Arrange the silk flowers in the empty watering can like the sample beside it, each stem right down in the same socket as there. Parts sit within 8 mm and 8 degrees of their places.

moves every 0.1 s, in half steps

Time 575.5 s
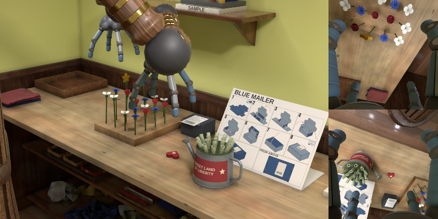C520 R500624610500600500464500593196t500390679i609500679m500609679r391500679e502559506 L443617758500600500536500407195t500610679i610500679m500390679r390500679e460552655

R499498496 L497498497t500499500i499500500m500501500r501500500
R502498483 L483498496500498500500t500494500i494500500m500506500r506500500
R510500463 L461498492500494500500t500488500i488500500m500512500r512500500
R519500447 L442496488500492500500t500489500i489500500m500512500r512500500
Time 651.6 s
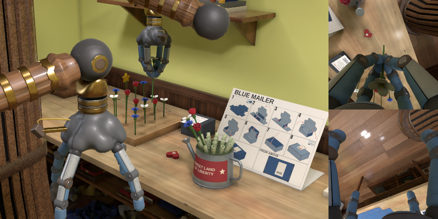C520 R466624461500600500549500587196t500390679i609500679m500609679r391500679e375572413 L492615669500599489458490410000t500509679i510500679m500490680r490500679e533551582

L573474429498512492500t501491495i489499494m501514493r506501497e470456390
L572480427500512490500t501492495i491499494m501512493r505501497e460460390
L572484425502512489500i491499495e450462390
L571490423502512489500e442468392
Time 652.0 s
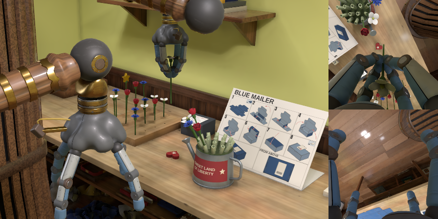C520 R466624461500600500549500587196t500390679i609500679m500609679r391500679e375572413 L509611652505599490449494414000t500509679i510500679m500490680r489500679e525542558

L571496423503512487500e433474396
L565508423505512487500e423480400
L560522426506512489500t501491495i490500494m501513492r506500497
L552540429508510488500t501490495i489500494m501514492r508500496
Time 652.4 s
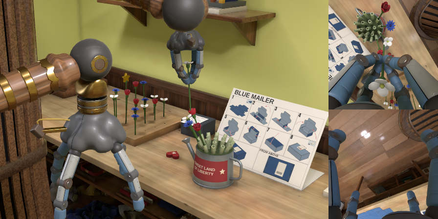C520 R465624461500600500549500587196t500390679i609500679m500609679r391500679e375572413 L524613635512599493441502419000t500509679i510500679m500490680r489500679e509539537

L545556433510510488500t501489494i488500493m501516491r509500495
L535568445510510490500t501489494
L526574462509508492500t501489494e433532463
L516566480507506494500t501489494
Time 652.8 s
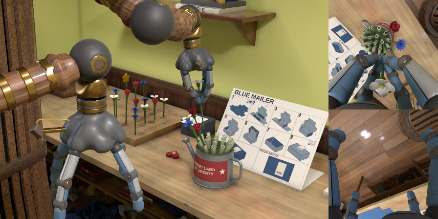C520 R465624461500600500549500587196t500390679i609500679m500609679r391500679e375572413 L533627622519598499436512424000t500509679i510500679m500490680r490499679e491545524

L510552498505504497500
L505528503
hold
L499500504t501491494i489500494m501514491r507501496
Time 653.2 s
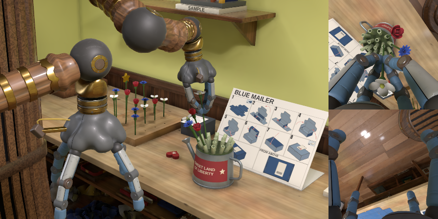C520 R466624461500600500549500587196t500390679i609500679m500609679r391500679e375572413 L535634621520598501435514425000t500509679i510500679m500490680r490499679e487549524

Lt501492495i491499495m501512493r505501497
Lt501492495
hold
L499500506t501491495i491500495
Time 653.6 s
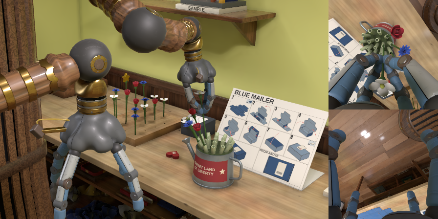C520 R465624461500600500549500587196t500390679i609500679m500609679r391500679e375572413 L534634621520598501435514425000t500509679i510500679m500490680r489500679e487549524

L502500508
hold
hold
hold
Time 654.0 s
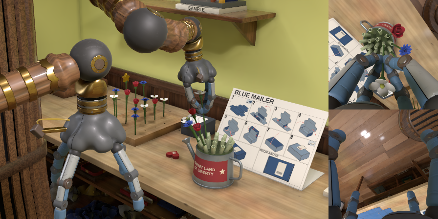C520 R465624461500600500549500587196t500390679i609500679m500609679r391500679e375572413 L535634622520598501435514426000t500509679i510500679m500490680r489500679e488549524

L498500502506500499500
L498504502508500498500
L500506500506500499500
L500508502
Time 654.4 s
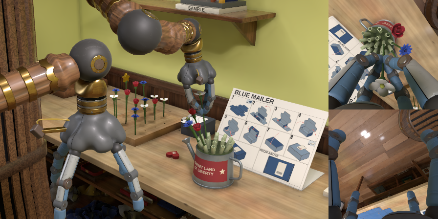C520 R465624461500600500549500587196t500390679i609500679m500609679r391500679e375572413 L535634621521598505435518426000t500509679i510500679m500490680r489500679e484550522

L501512504
L501516506
L503518505
L503518503
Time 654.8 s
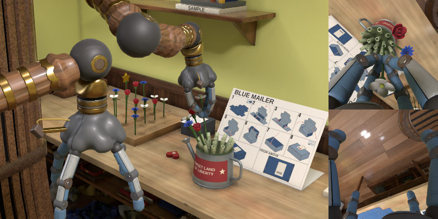C520 R465624461500600500549500587196t500390679i609500679m500609679r391500679e375572413 L536638622521598506435518426000t500509679i510500679m500490680r489500679e484552523

L503520503
L503520503
L501518504
L501516504
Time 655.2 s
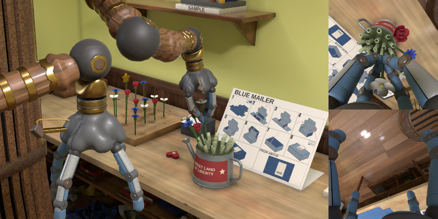C520 R465624461500600500549500587196t500390679i609500679m500609679r391500679e375572413 L536642622521598506435518426000t500509679i510500679m500490680r489500679e484555524

L501510504
hold
hold
Lt501493497i493500497m501510495r504500498
Lt500498499i498500499m500503498r501500499
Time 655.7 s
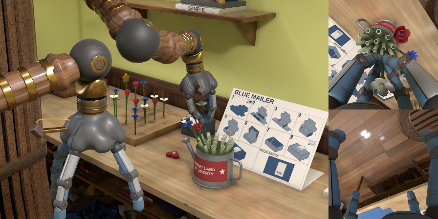C520 R465624461500600500549500587196t500390679i609500679m500609679r391500679e375572413 L536643622521598506435518426001t500510680i511500679m500489680r489500679e484555524

Lt500501500i501500500m500499500r499500500
Lr499500500
Lt500502500i502500500m500499500r498500500
Lt500502499i502500499m500498499r497500499
Lt500506499i506500499m500493499r494500500
Lt500509499i509500500m500490499r491500500
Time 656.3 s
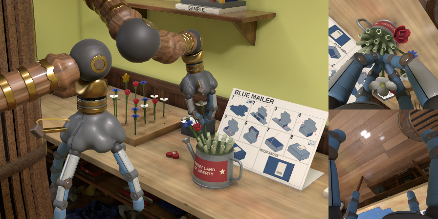C520 R465624461500600500549500587196t500390679i609500679m500609679r391500679e375572413 L537643622521598506435518426007t500513679i514500678m500487679r485500678e484555524

Li507500501m500492500r494500501
hold
Li501500500m500499500
hold
hold
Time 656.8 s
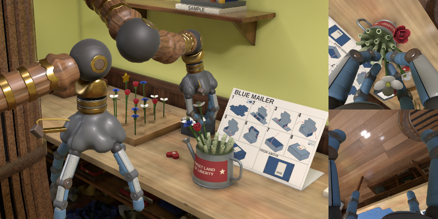C520 R465624461500600500549500587196t500390679i609500679m500609679r391500679e375572413 L537643622521598506435518426022t500521678i520500679m500479679r479500679e484555524

L519494504e515488503
L538488504
L548486504
L550484504
